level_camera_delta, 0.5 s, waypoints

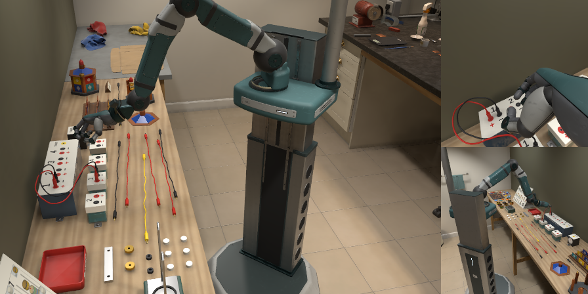R -454 721 1255, -42 64 -64, -84 -1 54, 10, tips 18 29 106, 18 65 108, 6 43 74. Base. Camera 947, 1 50 86, 100 -1 0

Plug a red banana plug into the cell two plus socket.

R591497509527481491501t500499501i500500500m500500500 B500500500
